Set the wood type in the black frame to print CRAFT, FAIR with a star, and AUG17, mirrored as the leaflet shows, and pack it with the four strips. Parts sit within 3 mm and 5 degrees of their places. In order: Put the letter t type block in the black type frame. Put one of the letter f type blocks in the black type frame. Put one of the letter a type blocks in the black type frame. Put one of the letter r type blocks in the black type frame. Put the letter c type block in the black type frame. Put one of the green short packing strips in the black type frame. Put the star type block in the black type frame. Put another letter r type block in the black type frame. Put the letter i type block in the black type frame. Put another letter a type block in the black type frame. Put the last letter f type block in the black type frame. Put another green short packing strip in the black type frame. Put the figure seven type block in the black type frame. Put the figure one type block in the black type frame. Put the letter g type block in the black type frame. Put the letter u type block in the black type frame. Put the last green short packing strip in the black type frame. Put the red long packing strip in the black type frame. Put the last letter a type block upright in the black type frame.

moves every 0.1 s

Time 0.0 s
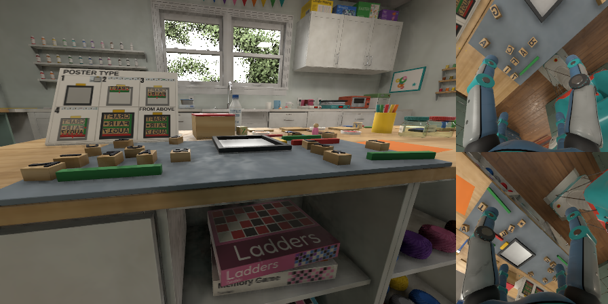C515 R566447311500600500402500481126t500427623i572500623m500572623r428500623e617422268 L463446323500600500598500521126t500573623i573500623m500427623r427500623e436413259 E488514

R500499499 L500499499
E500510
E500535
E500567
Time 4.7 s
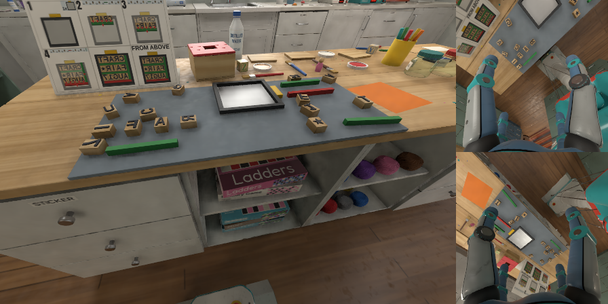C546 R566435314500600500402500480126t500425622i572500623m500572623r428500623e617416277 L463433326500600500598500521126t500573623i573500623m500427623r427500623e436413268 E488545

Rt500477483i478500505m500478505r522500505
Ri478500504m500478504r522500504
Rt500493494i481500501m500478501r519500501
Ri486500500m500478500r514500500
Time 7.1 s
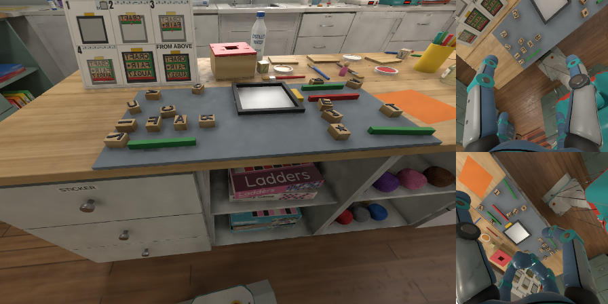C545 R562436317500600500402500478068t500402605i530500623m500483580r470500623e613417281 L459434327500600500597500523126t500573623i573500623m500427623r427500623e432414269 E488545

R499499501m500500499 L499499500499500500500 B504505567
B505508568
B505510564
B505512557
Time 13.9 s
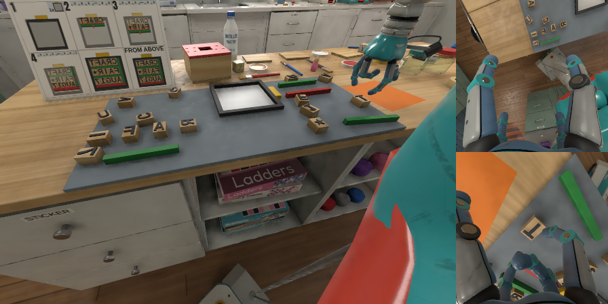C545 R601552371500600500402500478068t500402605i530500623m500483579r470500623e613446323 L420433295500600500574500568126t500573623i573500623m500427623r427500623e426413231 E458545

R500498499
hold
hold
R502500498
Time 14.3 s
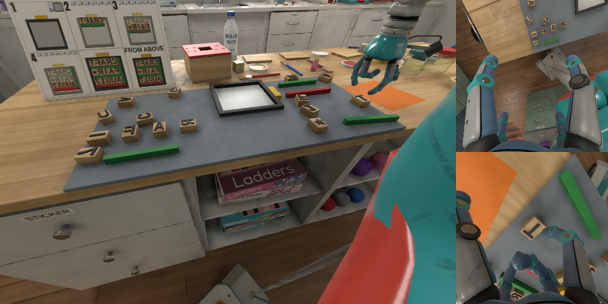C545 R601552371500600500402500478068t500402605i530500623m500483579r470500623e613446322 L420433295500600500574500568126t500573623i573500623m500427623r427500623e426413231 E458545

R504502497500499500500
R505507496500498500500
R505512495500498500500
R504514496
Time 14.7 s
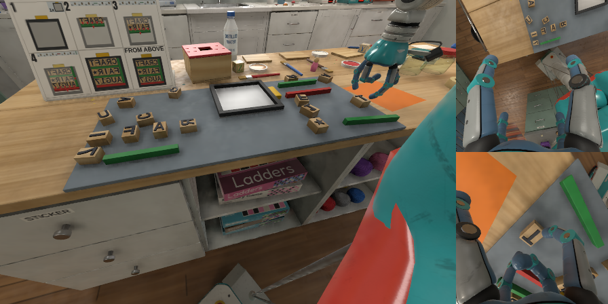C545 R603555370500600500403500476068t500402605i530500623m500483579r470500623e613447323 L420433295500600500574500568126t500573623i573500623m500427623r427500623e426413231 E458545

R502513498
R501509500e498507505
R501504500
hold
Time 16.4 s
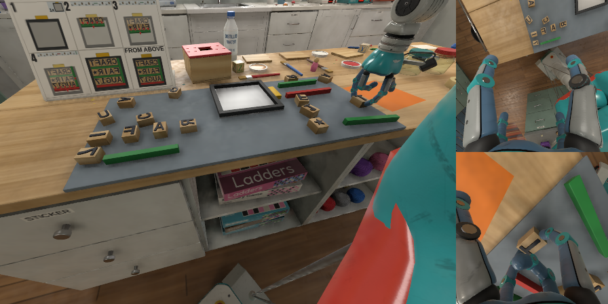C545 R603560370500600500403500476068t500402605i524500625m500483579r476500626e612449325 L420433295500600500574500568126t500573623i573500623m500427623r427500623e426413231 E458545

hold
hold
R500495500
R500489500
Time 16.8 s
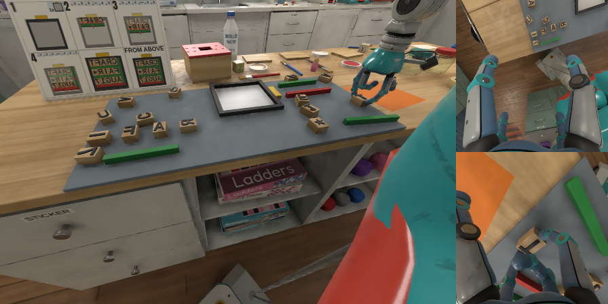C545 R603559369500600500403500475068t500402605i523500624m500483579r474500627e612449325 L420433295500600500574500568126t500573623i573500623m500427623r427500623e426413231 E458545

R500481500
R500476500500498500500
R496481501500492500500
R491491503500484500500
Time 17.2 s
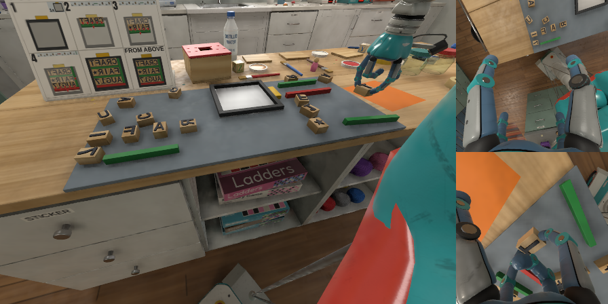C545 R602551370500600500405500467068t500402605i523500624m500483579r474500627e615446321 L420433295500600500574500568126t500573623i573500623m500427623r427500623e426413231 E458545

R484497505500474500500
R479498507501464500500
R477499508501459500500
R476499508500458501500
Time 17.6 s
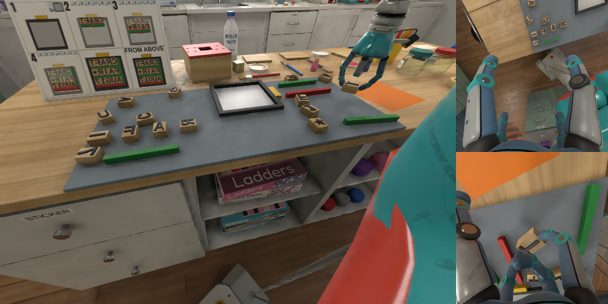C545 R593551373500600501437500422068t500402605i523500624m500483579r474500627e612447324 L420433295500600500574500568126t500573623i573500623m500427623r427500623e426413231 E458545

R476499508500458501500
R475499508501458500500
R476498508501458500500
R476498508500458501500e487504512
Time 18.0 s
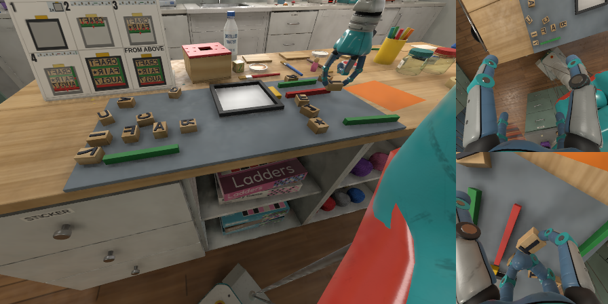C545 R582551377499600500497500400068t500402605i523500624m500483579r474500627e608449328 L420433295500600500574500568126t500573623i573500623m500427623r427500623e426413231 E458545

R476499509500457501500e485503513
R475499509500457501500
R476499508500458501500
R476499508500458501500
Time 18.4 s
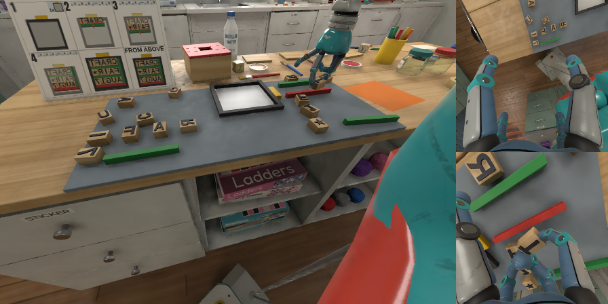C545 R571551381498600499558500418068t500402605i523500624m500483579r474500627e602451334 L420433295500600500574500568126t500573623i573500623m500427623r427500623e426413231 E458545

R475498508500457500500
R475498508500457500500
R476499508500457501500
R476499509500458501500
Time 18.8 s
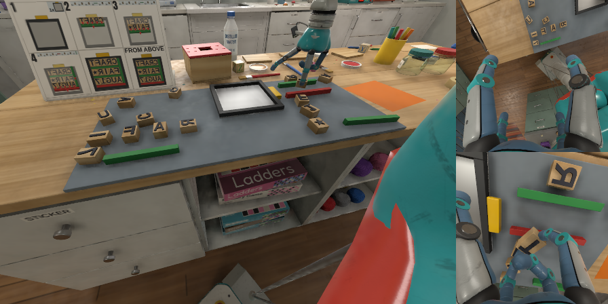C545 R560551385499600497596500471068t500402605i523500624m500483579r474500627e595455338 L420433295500600500574500568126t500573623i573500623m500427623r427500623e426413231 E458545

R476498508500458500500e481505510
R476498508500458500500
R475498509500457500500
R476499508500457500500
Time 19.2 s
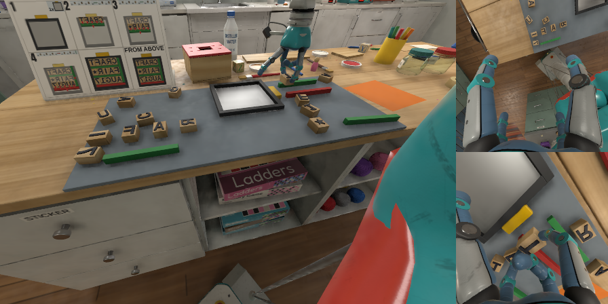C545 R548550389502600497594499535068t500402605i523500624m500483579r474500627e587458343 L420433295500600500574500568126t500573623i573500623m500427623r427500623e426413231 E458545

R476499508500457500500
R476499508500458500500
R475499508500458500500
R476499508500457500500e477507507
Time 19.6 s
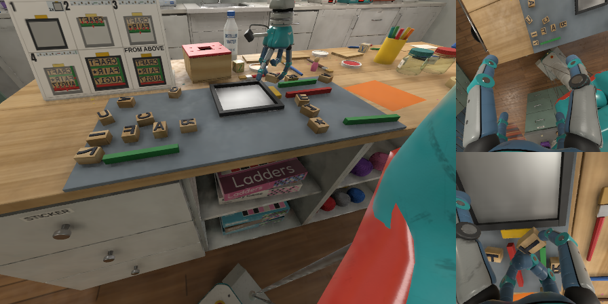C545 R537551393504600498553500585068t500402605i523500624m500483579r474500627e578462346 L420433295500600500574500568126t500573623i573500623m500427623r427500623e426413231 E458545

R476498508500457500500
R476498508500458500500
R478499507500461500500
R480499506501466500500
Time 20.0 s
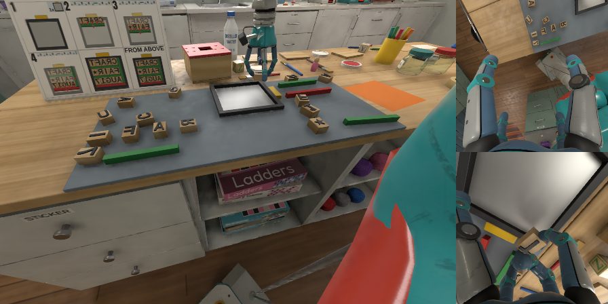C545 R527551397505600500494500600068t500402605i523500624m500483579r474500627e569465348 L420433295500600500574500568126t500573623i573500623m500427623r427500623e426413231 E458545

R487499504501477500500
R494499502500488500500
R499499500500495500500
R500499499
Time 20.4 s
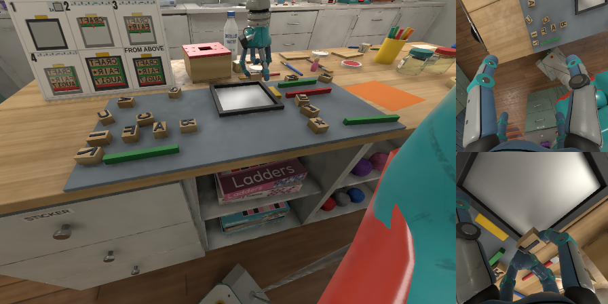C545 R524551398505600501477500597068t500402605i523500624m500483579r474500627e566467348 L420433295500600500574500568126t500573623i573500623m500427623r427500623e426413231 E458545

hold
hold
hold
hold
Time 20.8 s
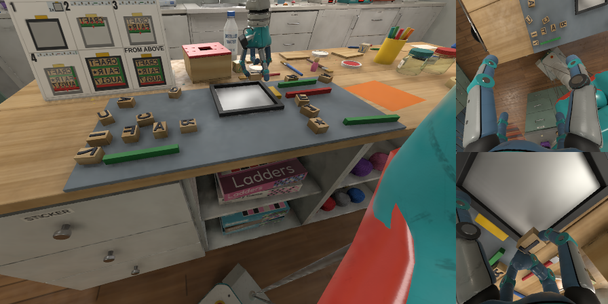C545 R524551398505600502477500597068t500402605i523500624m500483579r474500627e566467348 L420433295500600500574500568126t500573623i573500623m500427623r427500623e426413231 E458545

hold
R502498499
hold
hold
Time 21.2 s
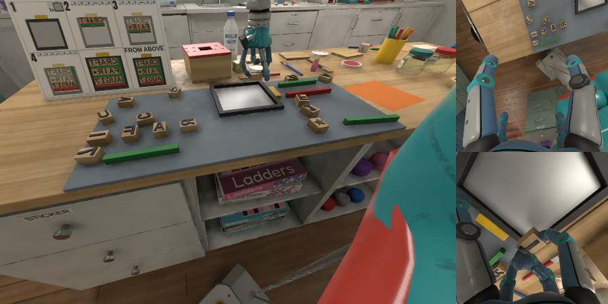C545 R524551397505600502477500597068t500402605i523500624m500483579r474500627e566467348 L420433295500600500574500568126t500573623i573500623m500427623r427500623e426413231 E458545

hold
R500499500501500498500
R501499501502500496500
R500502501501500496500
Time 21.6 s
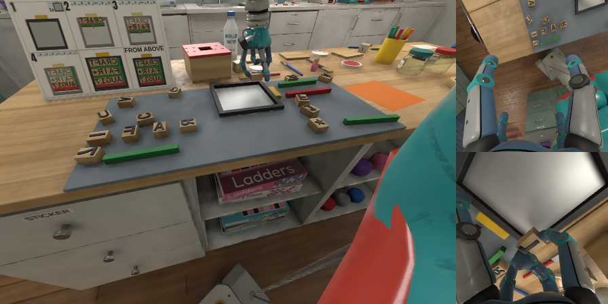C545 R525551398509600503477499597068t500402605i523500624m500483579r474500627e565467348 L420433295500600500574500568126t500573623i573500623m500427623r427500623e426413231 E458545

R500506501501500497500
R501510500
R502511500
R502510500
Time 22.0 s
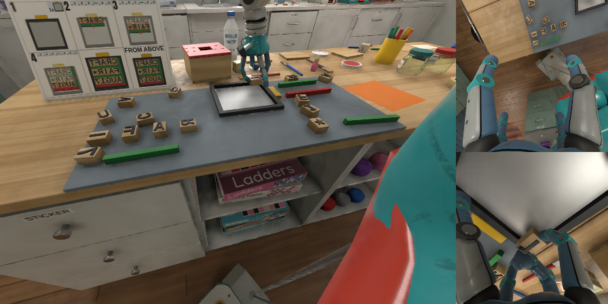C545 R525556398511599504477499597068t500402605i523500624m500483579r474500627e562470348 L420433295500600500574500568126t500573623i573500623m500427623r427500623e426413231 E458545

R502507500
R502503500
hold
R501499501
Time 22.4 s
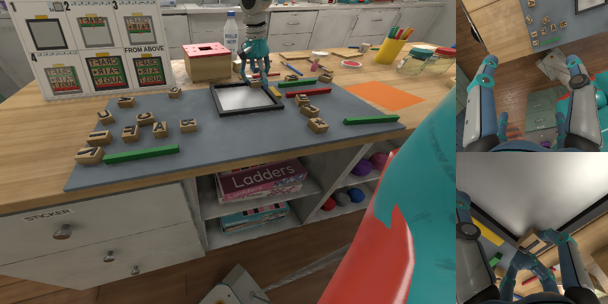C545 R525558399510599504477499597068t500402605i523500624m500483579r474500627e562471348 L420433295500600500574500568126t500573623i573500623m500427623r427500623e426413231 E458545

R501499502
hold
hold
hold
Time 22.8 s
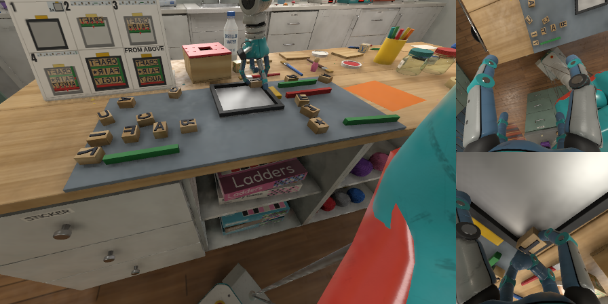C545 R525558399510599504477499597068t500402605i523500624m500483579r474500627e561472348 L420433295500600500574500568126t500573623i573500623m500427623r427500623e426413231 E458545

Ri508500500r491500500
Ri512500500r487500500
Rr487500500
Ri507500500r493500499
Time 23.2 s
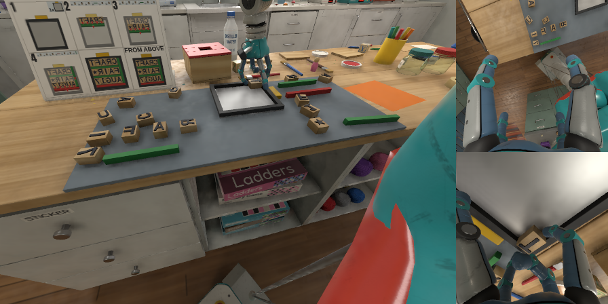C545 R525558399511599504477499597068t500402605i533500624m500483579r463500627e561472348 L420433295500600500574500568126t500573623i573500623m500427623r427500623e426413231 E458545

Ri499500499r501500498
Rr504500497
Ri496500500
Ri498500500
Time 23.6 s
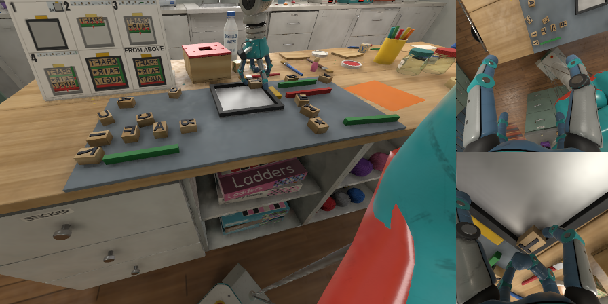C545 R525558399511599504477499597068t500402605i531500624m500483579r467500624e561472348 L420433295500600500574500568126t500573623i573500623m500427623r427500623e426413231 E458545

hold
Rr500500499
hold
hold
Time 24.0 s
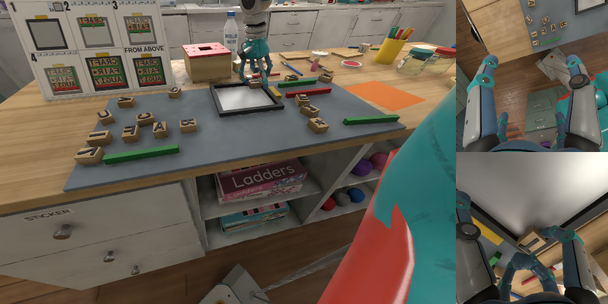C545 R525558399511599504477499597068t500402605i530500624m500483579r467500623e561472348 L420433295500600500574500568126t500573623i573500623m500427623r427500623e426413231 E458545

R500495499
R501490499500501500500
R504485497500505500500
R507483494500511501500
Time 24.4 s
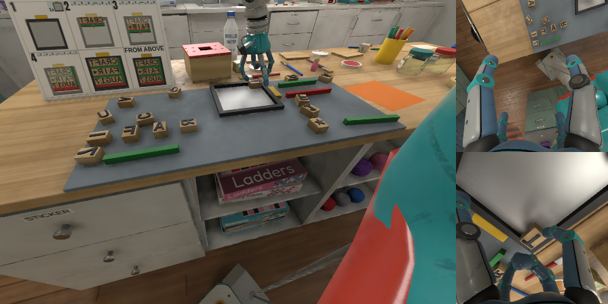C545 R526554398511599503483499598068t500402605i530500624m500483579r467500623e563469348 L420433295500600500574500568126t500573623i573500623m500427623r427500623e426413231 E458545

R515487488500522501500
R522493481500534502500e526483497
R527496476500542503500
R529497474500545503500
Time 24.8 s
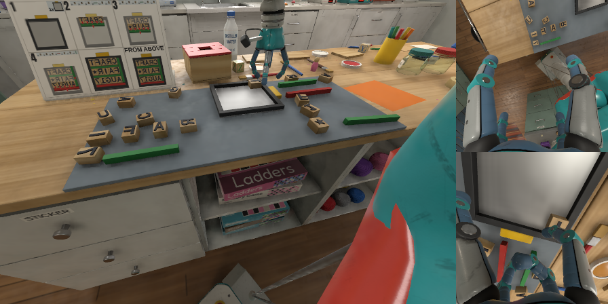C545 R536551390507600499535499594068t500402605i530500624m500483579r467500623e574462347 L420433295500600500574500568126t500573623i573500623m500427623r427500623e426413231 E458545

R530499473500547502500
R530499474501547502500
R529499474502547502500
R529498474502546502500
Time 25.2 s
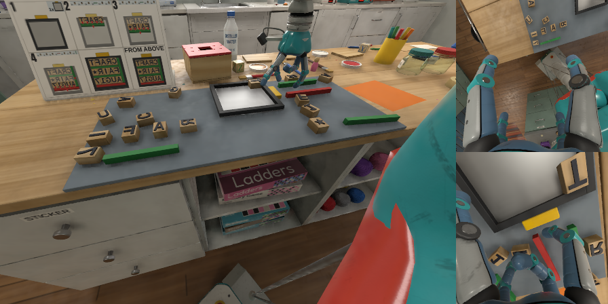C545 R548551378502600498588499548068t500402605i530500624m500483579r467500623e590456341 L420433295500600499574500568126t500573623i573500623m500427623r427500623e426413231 E458545

R527498476502543501500
R522499479502537501500
R514499486501524501500
R508499493500512500500
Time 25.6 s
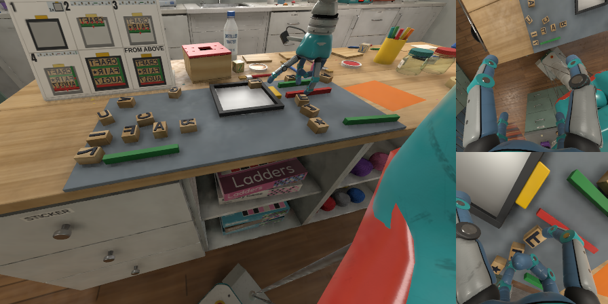C545 R556551371500600500600500503068t500402605i530500624m500483579r467500623e600452335 L420433295500600500574500568126t500573623i573500623m500427623r427500623e426413231 E458545

hold
R501499499500501500500
hold
hold
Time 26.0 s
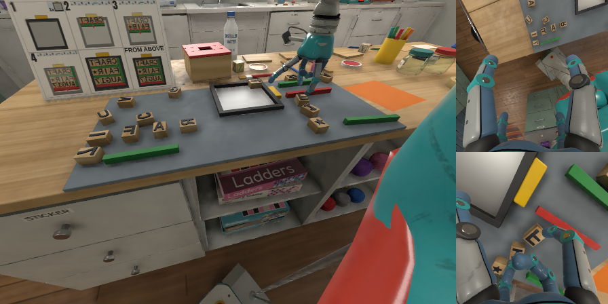C545 R557551370500600500600500501068t500402605i530500624m500483579r467500623e600452335 L420433295500600500574500568126t500573623i573500623m500427623r427500623e426413231 E458545

hold
Ri498500500r505500500
hold
hold
hold
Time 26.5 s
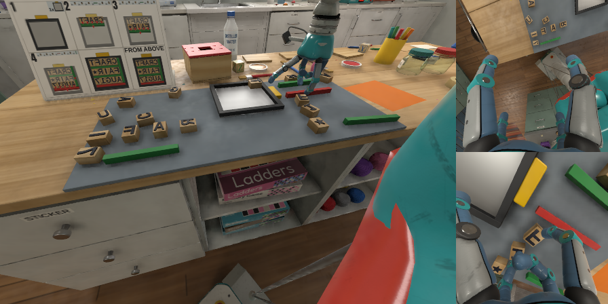C545 R557551370500600500600500501068t500402605i528500624m500483579r471500623e600452335 L420433295500600500574500568126t500573623i573500623m500427623r427500623e426413231 E458545

hold
hold
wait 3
R501500500500501500500
R501503501
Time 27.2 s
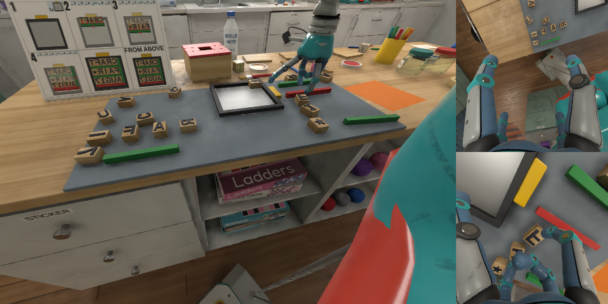C545 R557551371500600500600500501068t500402605i528500624m500483579r472500623e600452335 L420433295500600500574500568126t500573623i573500623m500427623r427500623e426413231 E458545

R501508500500501500500
R501512500e493503505
R501514500
R500513500501500500500
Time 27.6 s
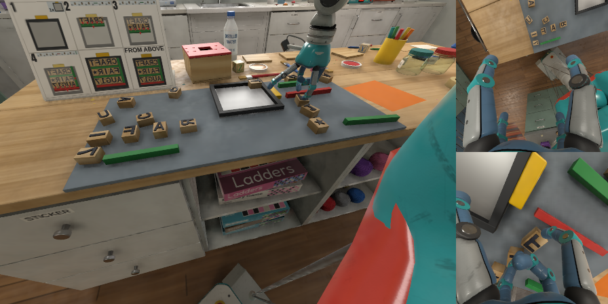C545 R557557371500600500600500500068t500402605i528500624m500483579r472500623e598454337 L420433295500600500574500568126t500573623i573500623m500427623r427500623e426413231 E458545

R501510500
R501505500
hold
hold
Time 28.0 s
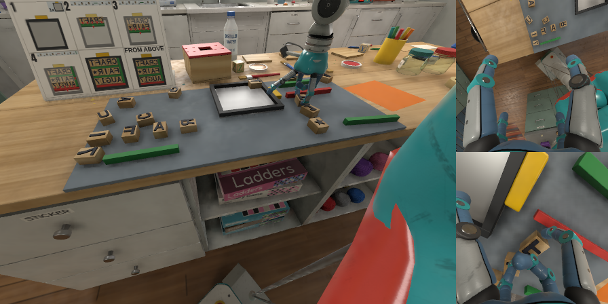C545 R557560371500600501600500500068t500402605i528500624m500483579r472500623e597456338 L420433295500600500574500568126t500573623i573500623m500427623r427500623e426413231 E458545

hold
Ri490500500r507500500
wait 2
Ri488500498r508500499
R500499499i485500496r512500498
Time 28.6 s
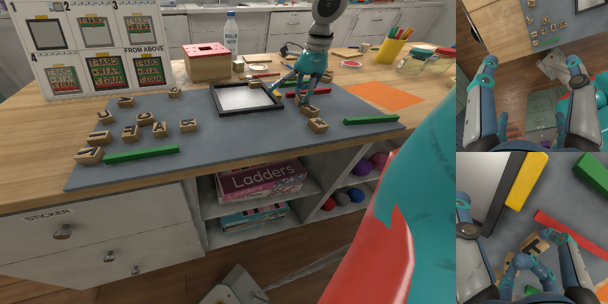C545 R557560371500600501600500500068t500402605i523500625m500483579r474500625e597456338 L420433295500600500574500568126t500573623i573500623m500427623r427500623e426413231 E458545

Rr515500496
Rr517500494
Rr519500492
Rr519500492
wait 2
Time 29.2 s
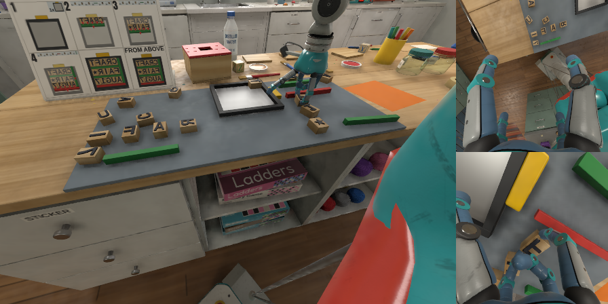C545 R557560371500600501600500500068t500402605i524500626m500483579r476500624e597456338 L420433295500600500574500568126t500573623i573500623m500427623r427500623e426413231 E458545

R500494500
R500488500
R500480500
R500476500500499500500
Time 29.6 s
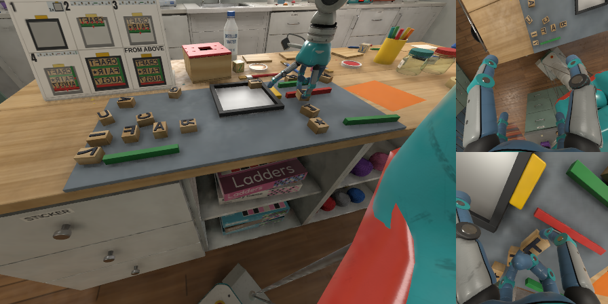C545 R557554371500600501600500500068t500402605i525500626m500483579r476500624e599453336 L420433295500600500574500568126t500573623i573500623m500427623r427500623e426413231 E458545

R496482502499492500500
R490491506499483500500
R484497510499472500500
R479498513499462500500
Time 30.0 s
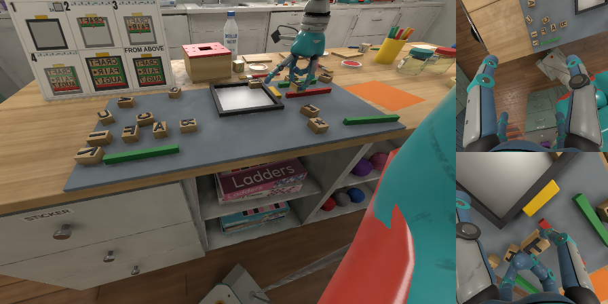C545 R551551374500600499595500533068t500402605i525500626m500483579r476500624e597453337 L420433295500600500574500568126t500573623i573500623m500427623r427500623e426413231 E458545

R477499514499458500500
R476499515499457500500e477507512
R475499514499457499500e475508512
R475498515500456499500e475509511
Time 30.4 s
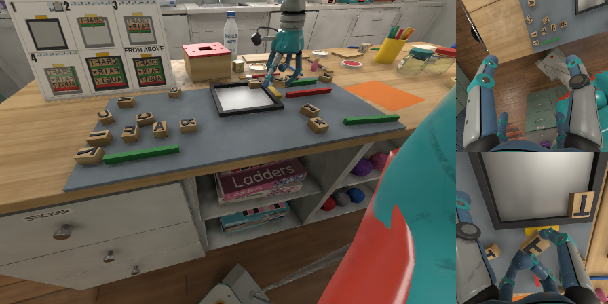C545 R540551381503600498555500583068t500402605i525500626m500483579r476500624e587457343 L420433295500600500574500568126t500573623i573500623m500427623r427500623e426413231 E458545

R476499515500456499500e476508509
R476498514500457499500
R477499513500460499500
R480500511500465499500
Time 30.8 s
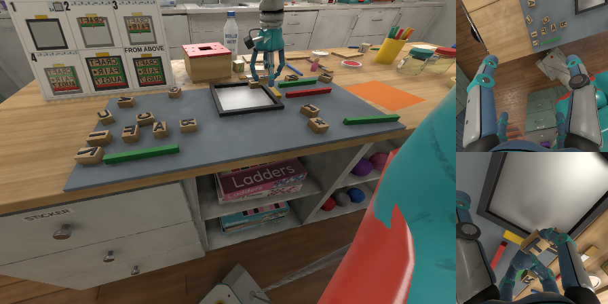C545 R530551387505600500495500600068t500402605i525500626m500483579r476500624e576461346 L420433295500600500574500568126t500573623i573500623m500427623r427500623e426413231 E458545

R487500508500476500500
R494500504501487500500
R498499501
R500498500500499500500
